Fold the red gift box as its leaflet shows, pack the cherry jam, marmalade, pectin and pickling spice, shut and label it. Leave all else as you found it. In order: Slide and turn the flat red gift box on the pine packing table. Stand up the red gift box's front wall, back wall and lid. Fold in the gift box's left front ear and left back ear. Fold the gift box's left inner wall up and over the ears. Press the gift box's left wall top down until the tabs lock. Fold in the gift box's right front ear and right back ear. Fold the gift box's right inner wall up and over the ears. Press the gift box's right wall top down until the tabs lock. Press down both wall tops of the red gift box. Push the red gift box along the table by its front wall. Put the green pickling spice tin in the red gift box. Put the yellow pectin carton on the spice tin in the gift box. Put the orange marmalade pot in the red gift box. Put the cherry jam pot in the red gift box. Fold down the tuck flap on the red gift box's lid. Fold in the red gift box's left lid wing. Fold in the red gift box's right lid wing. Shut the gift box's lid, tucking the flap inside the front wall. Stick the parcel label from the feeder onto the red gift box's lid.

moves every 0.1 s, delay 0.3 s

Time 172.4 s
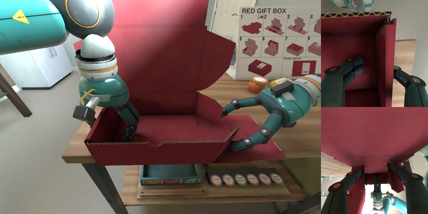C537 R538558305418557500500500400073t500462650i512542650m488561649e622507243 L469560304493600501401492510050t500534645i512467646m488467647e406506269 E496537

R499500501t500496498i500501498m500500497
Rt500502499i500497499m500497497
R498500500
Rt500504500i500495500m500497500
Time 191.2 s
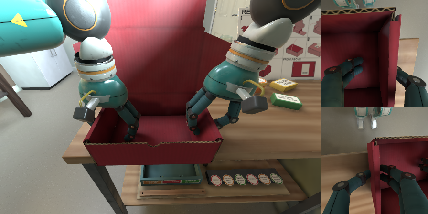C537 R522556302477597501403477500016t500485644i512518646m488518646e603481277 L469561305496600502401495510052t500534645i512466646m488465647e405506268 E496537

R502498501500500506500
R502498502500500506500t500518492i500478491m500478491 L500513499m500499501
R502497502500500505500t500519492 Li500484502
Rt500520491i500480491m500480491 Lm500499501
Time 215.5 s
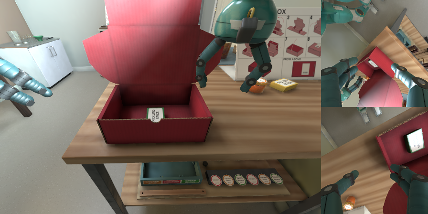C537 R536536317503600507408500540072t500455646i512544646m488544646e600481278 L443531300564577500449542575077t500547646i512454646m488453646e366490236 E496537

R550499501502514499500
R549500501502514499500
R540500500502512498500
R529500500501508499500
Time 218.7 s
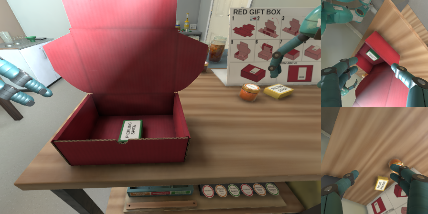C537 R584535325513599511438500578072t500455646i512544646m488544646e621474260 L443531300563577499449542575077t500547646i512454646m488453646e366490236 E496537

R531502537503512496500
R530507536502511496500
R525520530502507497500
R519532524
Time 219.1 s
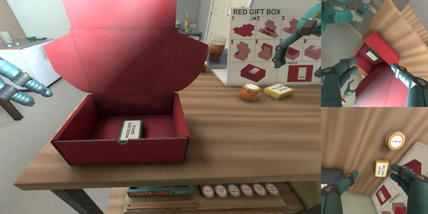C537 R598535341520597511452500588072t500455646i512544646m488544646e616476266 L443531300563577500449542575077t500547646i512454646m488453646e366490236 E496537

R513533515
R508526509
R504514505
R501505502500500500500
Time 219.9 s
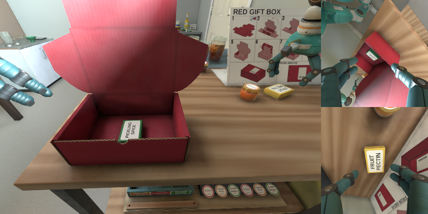C537 R610550355524597510460500592072t500455646i512544646m488544646e604484275 L443531300563577500449542575077t500547646i512454646m488453646e366490236 E496537

R499510501t500502500i500498500m500498500
R498520501t500506500i500495500m500496500
R497526501t500502500i500498500m500499500
R499523501t500505500i500496500m500496500
R500516500t500505500i500495500m500495500
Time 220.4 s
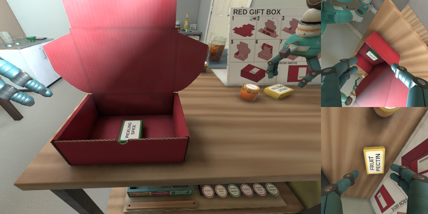C537 R609553355523597510460500592070t500456646i512543646m488543646e603484276 L443531300563577500449542575077t500547646i512454646m488453646e366490236 E496537

R500508500
R500503500t500505500i500495500m500495500
Rt500505500i500495500m500495500
R500501500t500505500i500495500m500495500
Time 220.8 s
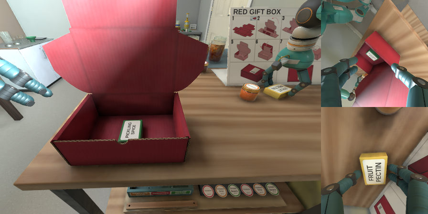C537 R609561355524597510460500592060t500462646i512538646m488539646e600489277 L443531300563577499449542575077t500547646i512454646m488453646e366490236 E496537

Rt500501500i500500501m500495500
Rt500503499i500499500m500499500
Rt500506498i500496499m500497499
Rt500510498i500493499m500494499
Rm500493499
Ri500493499m500493499
hold
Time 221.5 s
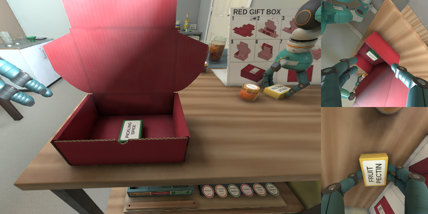C537 R609562355524597510460500592052t500466645i512534647m488535647e600489277 L443531300563577499449542575077t500547646i512454646m488453646e366490236 E496537

R500499500
R500495500
R500488500
R500471500e509483499
R499456499e512475498
R493450495500499500500
R484456489500497500500
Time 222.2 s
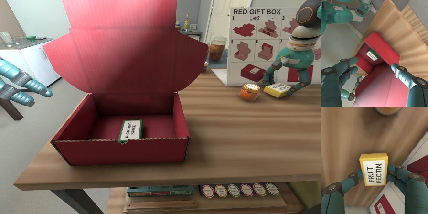C537 R609559355524597510460500592050t500466645i512534647m488534646e600488276 L443531300563577499449542575077t500547646i512454646m488453646e366490236 E496537

R473472482500493500500
R463486476500489500500
R458496472499487500500
R456499471499487500500
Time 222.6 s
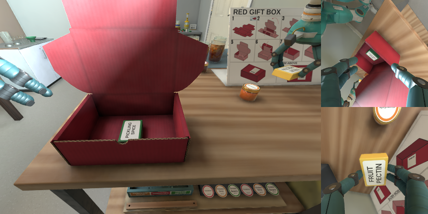C537 R606540353524597511458500591050t500467645i512534647m488534646e607479274 L443531300563577499449542575077t500547646i512454646m488453646e366490236 E496537

R456500471499488500500
R456501472499488501500
R457501472500488501500e500499500
R456500472500488500500
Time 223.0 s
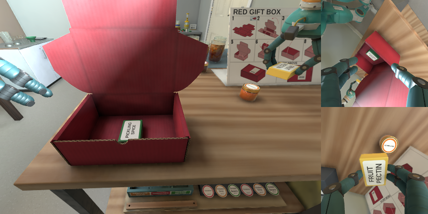C537 R588537342522596515443500582050t500467645i512534647m488534646e613477269 L443531300564577499449543575077t500547646i512454646m488453646e366490236 E496537

R457499472500488500500
R456501471499488500500
R456501471499488500500
R457500472499488501500
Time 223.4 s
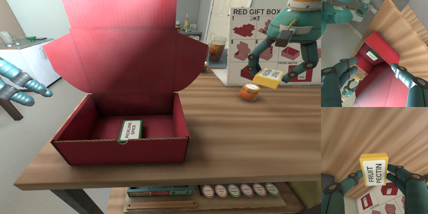C537 R572537332519596519431500572050t500467645i512534647m488534646e613478269 L443531300563577499449542575077t500547646i512454646m488453646e366490236 E496537

R457500472500488501500
R457500472500487500500
R457500472499487500500
R456500473499488500500
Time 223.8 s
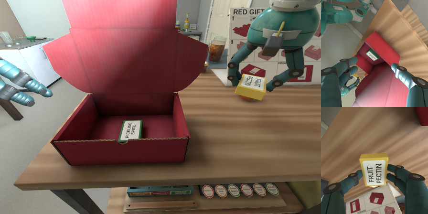C537 R550537318515597522418500557050t500467645i512534647m488534646e608480272 L443531300563577499449542575077t500547646i512454646m488453646e366490236 E496537

R454500477500488500500
R452500482500488500500
R450501489500488500500e458502518
R449501496500487500500
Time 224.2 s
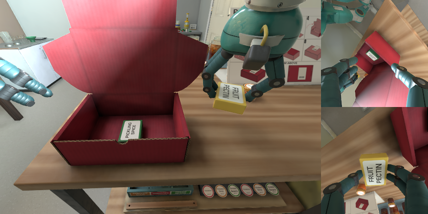C537 R531537306510597524408500540050t500467645i512534647m488534646e598484279 L443531300563577499449542575077t500547646i512454646m488453646e366490236 E496537

R448501501500487500500
R448501502500488500500
R449501503500488501500
R451501503500488501500
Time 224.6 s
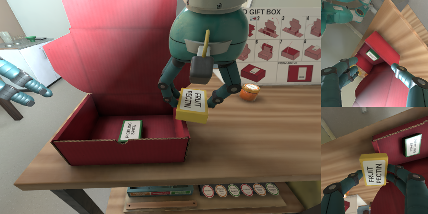C537 R510537302506597525403500523050t500467645i512534647m488534646e581486286 L443531300563577499449542575077t500547646i512454646m488453646e366490236 E496537

R460500502500490500500
R470500501500493500500
R485500501500496501500
hold
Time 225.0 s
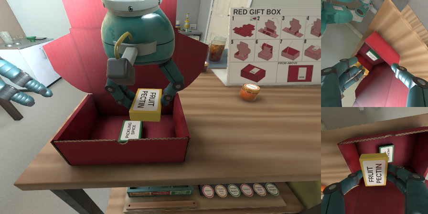C537 R488538303501597526400500505050t500467645i512534647m488534646e562486290 L443531300563577499449542575077t500547646i512454646m488453646e366490236 E496537

R501500500
hold
R500500500
hold
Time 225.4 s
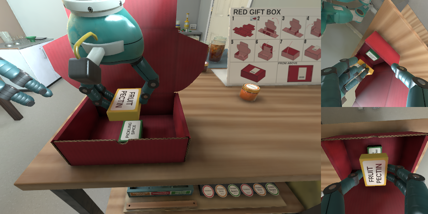C537 R480538304500597526400500498050t500467645i512534647m488534646e555485290 L443531300563577499449542575077t500547646i512454646m488453646e366490236 E496537

R500508500
R500523499
R499534498
R499537498
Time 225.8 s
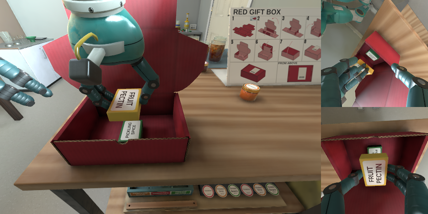C537 R480538304499597526400500498050t500467645i512534647m488534646e555485290 L443531300563577499449542575077t500547646i512454646m488453646e366490236 E496537

R500530499
R501519500
R500509500t500504500i500496500m500496500
R500504500t500501500i500500501m500500501
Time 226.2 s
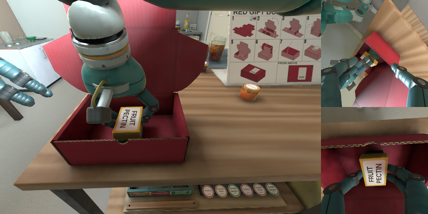C537 R480550303499597526400500498050t500467645i512534647m488534646e555492288 L443531300563577499449542575077t500547646i512454646m488453646e366490236 E496537

Rt500499500i500502500m500502500
Rt500498500i500503500m500503500
Rt500496500i500504500m500504500
Ri500504500m500504500
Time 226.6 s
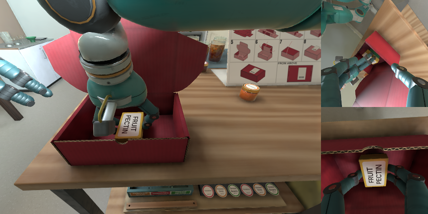C537 R480556303499597526400500498052t500466645i512535647m488535647e555495288 L443531300563577499449542575077t500547646i512454646m488453646e366490236 E496537

Rt500496500i500502500m500502500
hold
hold
hold
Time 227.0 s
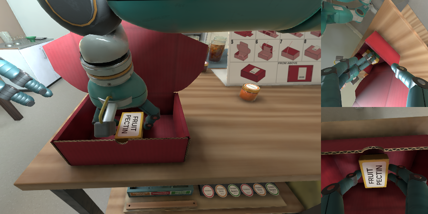C537 R480556303499597526400500498060t500462645i512539647m488539647e555495288 L443531300563577499449542575077t500547646i512454646m488453646e366490236 E496537

R500478498
R502457496
R511451496500503500500
R523460496498507500500t500496500i500504500m500504500
R537475497497512500500t500495500i500505500m500505500e531487502
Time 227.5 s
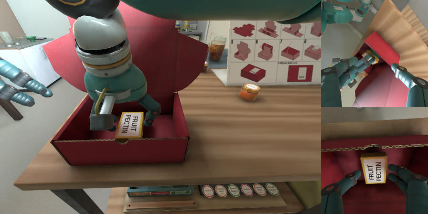C537 R480549302499597526400499498062t500460645i512539647m488539647e555494288 L443531300563577499449542575077t500547646i512454646m488453646e366490236 E496537

R547490498497515501500t500496500m500504500e540492499
R552498499497517501500e547488496
R553500499496517501500e548489492
R552499499496516501500
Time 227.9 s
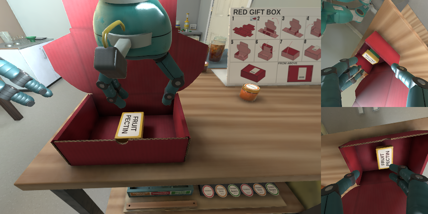C537 R492535301502597524401499511069t500456645i512542647m488542647e563486290 L443531300564577499449542575077t500547646i512454646m488453646e366490236 E496537

R553501498496516500500
R552500499496517500500
R552500501496517501500
R551500507496517501500
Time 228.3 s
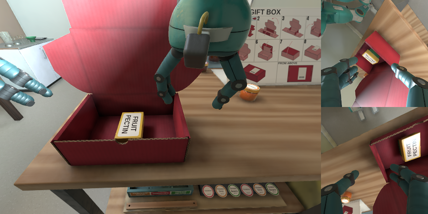C537 R512535300504598519405498532071t500456645i512543647m488543647e584482286 L443531300564577500449542575077t500547646i512454646m488453646e366490236 E496537

R548499516497518502500
R541499528497518502500
R536500538497518502500
R531500543498517502500
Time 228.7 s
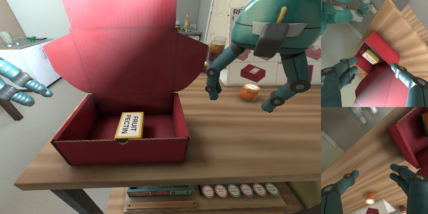C537 R537535301507599511418499557071t500456645i512543647m488543647e603480277 L443531300564577500449542575077t500547646i512454646m488453646e366490236 E496537

R530500544498516503500
R529500544498516503500
R529500544499517502500
R528500544499517502500
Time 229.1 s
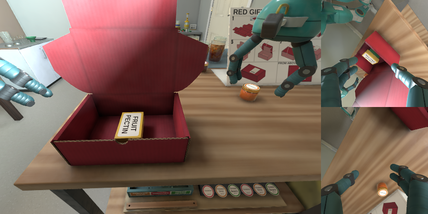C537 R551535314506600506434500575071t500456645i512543647m488543647e610478271 L443531300563577499449542575077t500547646i512454646m488453646e366490236 E496537

R529501544499516502500
R529509540499513502500
R529518533500510502500
R523523521500506501500
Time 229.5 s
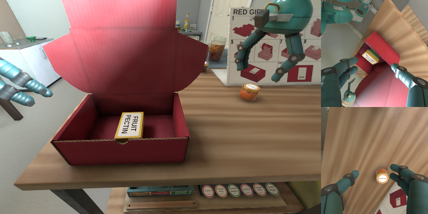C537 R565535335502600501457500590071t500456645i512543647m488543647e607478274 L443531300563577500449542575077t500547646i512454646m488453646e366490236 E496537

R516521511
R507513504
R503505501
hold
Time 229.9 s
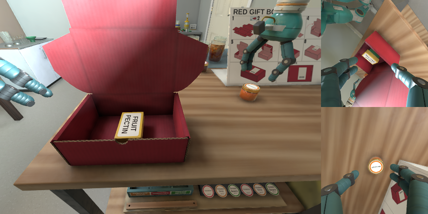C537 R576542347499600499469500595071t500456645i512543647m488543647e601481277 L443531300563577499449542575077t500547646i512454646m488453646e366490236 E496537

hold
R499510501t500501500
R499521502t500505500i500497500m500497500
R499527502t500502500i500498500m500498500
R500525501t500504500i500497500m500496500
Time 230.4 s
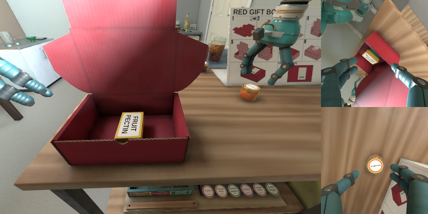C537 R577545348500600500468500595071t500456645i512543647m488543647e601482278 L443531300563577500449542575077t500547646i512454646m488453646e366490236 E496537

R500517500t500503500i500497500
R500508500t500505500i500495500m500495500
R500503501t500505500i500495500m500495500
Rt500505500i500495500m500495500
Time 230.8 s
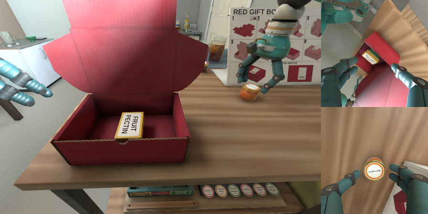C537 R577553349500600500468500595066t500458645i512542647m488541647e598487278 L443531300563577499449543575077t500547646i512454646m488453646e366490236 E496537

Rt500505500i500495500m500495500
Rt500505500i500495500m500495500
Rt500499500i500495500m500495500
R500500500i500494500m500495500
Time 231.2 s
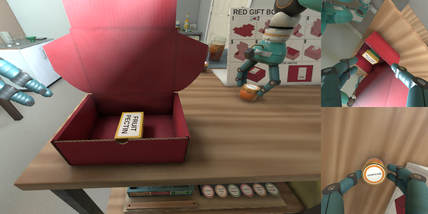C537 R577557349500600500468500595055t500464645i512536647m488536647e598488278 L443531300563577499449542575077t500547646i512454646m488453646e366490236 E496537

Rt500505499i500497499m500497499
Rt500512498i500496499m500496499
Rt500518496i500493498m500493498
Rt500515497i500491498m500491498
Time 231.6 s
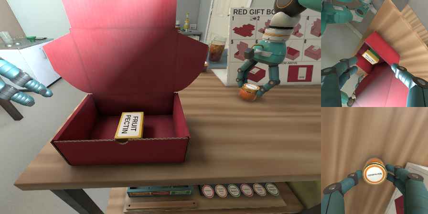C537 R577557349500600500468500595050t500465646i512532647m488531647e598488278 L443531300563577499449542575077t500547646i512454646m488453646e366490236 E496537

R500499500t500514497i500489498m500489498
R500495500i500488498
R500487500
R500470500
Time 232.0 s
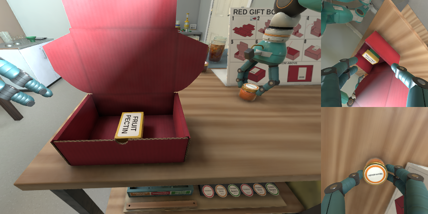C537 R577557349500600500468500595046t500469645i512532647m488532647e598488278 L443531300563577499449542575077t500547646i512454646m488453646e366490236 E496537

R499454498
R494448491
R487456482
R479472470e517487490
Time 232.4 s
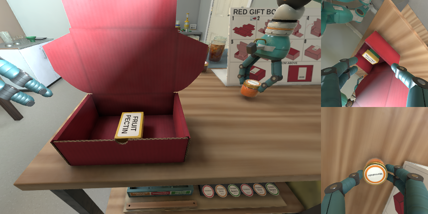C537 R577551349500600500468500595046t500468645i512532647m488531647e599486278 L443531300563577499449542575077t500547646i512454646m488453646e366490236 E496537

R472487461e518494488
R469497456499501500500e515500488
R468500456e511503491
R468499457
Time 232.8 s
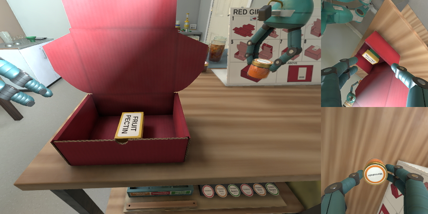C537 R571533341500600501468499595046t500468645i512532647m488531647e605478275 L443531300564577499449542575077t500547646i512454646m488453646e366490236 E496537

R468501456
R468500456500501500500
R467501457
R463501462
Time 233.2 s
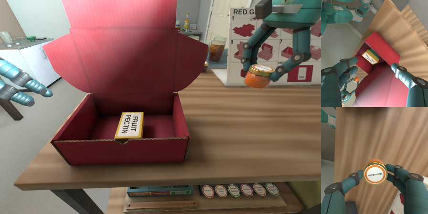C537 R559532325500600500469500595046t500468645i512532647m488531647e610479271 L443531300564577499449542575077t500547646i512454646m488453646e366490236 E496537

R457500469499501501500
R452500484
R447501496
R446500504
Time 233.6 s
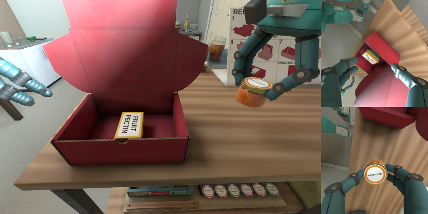C537 R545532307501600501470499595046t500468645i512532647m488531647e609481272 L443531300563577499449542575077t500547646i512454646m488453646e366490236 E496537

R446500506
R446501507500501500500
R448501507
R457500506
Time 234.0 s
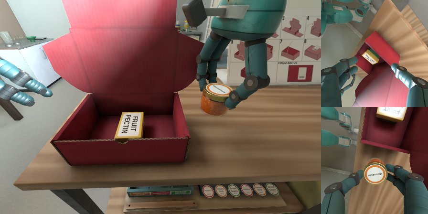C537 R521532302500600500471500596046t500468645i512532647m488531647e592485282 L443531300563577499449542575077t500547646i512454646m488453646e366490236 E496537

R469500504e471495506
R484500502
hold
hold
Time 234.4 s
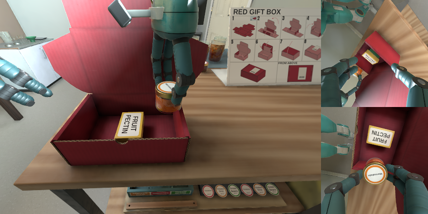C537 R502533304500600499472501596046t500468645i512532647m488531647e571486289 L443531300563577499449542575077t500547646i512454646m488453646e366490236 E496537

hold
R500513502
R500528502
R501535501
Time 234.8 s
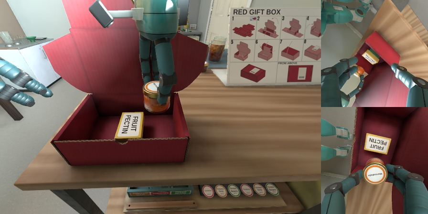C537 R496533305500600500472500596046t500468645i512532647m488531647e567485290 L443531300563577499449542575077t500547646i512454646m488453646e366490236 E496537

R501533501
R500533500
R500532500
R500523500
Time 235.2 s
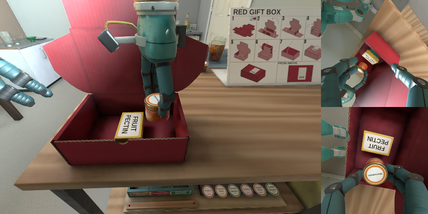C537 R496541306500600500472500596046t500468645i512532647m488531647e568490288 L443531300563577499449543575077t500547646i512454646m488453646e366490236 E496537

R500513500t500510498i500492499m500492499
R500505500t500504500i500497500m500497500
R500502500t500499500i500501500m500501500
R500501500t500497500i500503500m500503500
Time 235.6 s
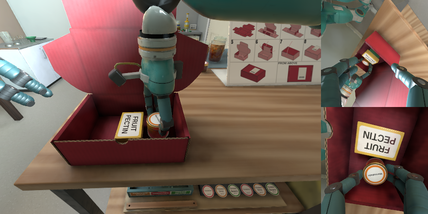C537 R496555306500600500472500596046t500468645i512532647m488531647e568496286 L443531300563577499449542575077t500547646i512454646m488453646e366490236 E496537

Rt500496500i500504500m500504500
Rt500495500i500505500m500505500
Rt500495500
Rt500497500
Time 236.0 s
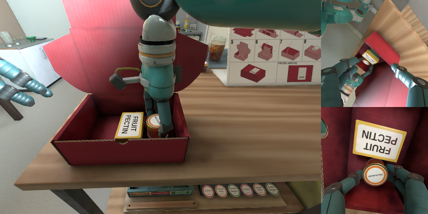C537 R496557306500600500472500596049t500467646i512533647m488532647e567497286 L443531300563577499449542575077t500547646i512454646m488453646e366490236 E496537

hold
hold
hold
hold
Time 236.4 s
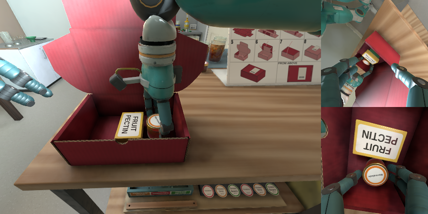C537 R496557306500600500472500596057t500462646i512537647m488536647e567497286 L443531300563577499449542575077t500547646i512454646m488453646e366490236 E496537

R500476500
R503454499
R514449497501499499500
R528460494501498497500
R542475492501497495500e533479499
R551489492501496494500e541474495
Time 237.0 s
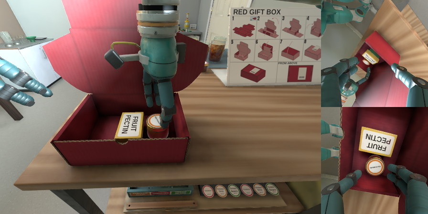C537 R497544306500600500472500596058t500462646i512538647m488537647e568493287 L443531300564577500449542575077t500547646i512454646m488453646e366490236 E496537

R555497496501495493500e544477490
R555497502502494494500t500496500i500504500m500504500
R555499508502494494500t500493500i500506500m500507500
R554500514502494494500t500494500m500506500
